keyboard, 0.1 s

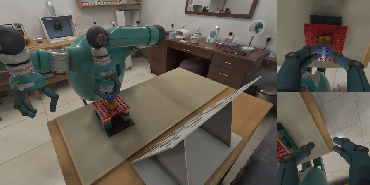R -342 320 375, -1 100 0, -96 -1 -27, 44, tips 0 -31 146, 12 30 146, -12 30 146. L -133 343 495, 2 100 2, -82 3 -58, 22, tips 0 21 145, 12 -19 146, -12 -18 146. Base. Camera 1334, -1 56 83, 100 2 0

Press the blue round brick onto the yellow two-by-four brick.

R> x1 L> f3 s1 x15
